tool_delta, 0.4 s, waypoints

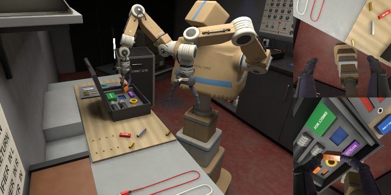R -135 564 1312, 4 100 -3, 44 1 90, 43, tips 0 -58 146, 0 2 141. L 171 457 873, 0 100 0, -79 0 61, 126, tips 0 75 146, 0 -74 147. Base. Camera 686, 0 45 90, 100 1 0

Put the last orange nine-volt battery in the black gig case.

R419452522502497436485t500508501i500490495 L500500500500500500500 B500500500
